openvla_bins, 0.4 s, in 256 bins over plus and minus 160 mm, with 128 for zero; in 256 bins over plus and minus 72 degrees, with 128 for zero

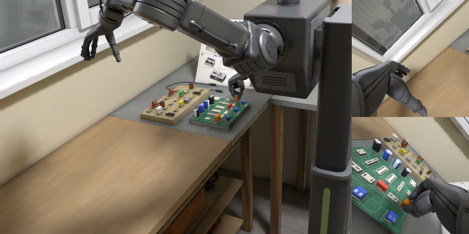R 253 -88 1799, 10 89 44, -85 -15 50, 2, tips 13 27 104, 14 47 105, 4 37 90, -9 36 47, -18 35 43. L -206 -172 1243, 9 89 44, 86 16 -49, 81, tips 13 10 103, 18 -89 104, 3 -90 105, -11 -90 102, -24 -88 86. Base. Camera 796, -9 -89 -44

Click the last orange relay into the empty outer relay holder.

129 131 130 128 128 128 0 128 128 128 128 128 128 128 130 132 128 128 128 128 128 128 128 128 128 128 128 128 255 128 128 128 128 128 128 128 128 128 128 128 128 128 128 128 128 128 128
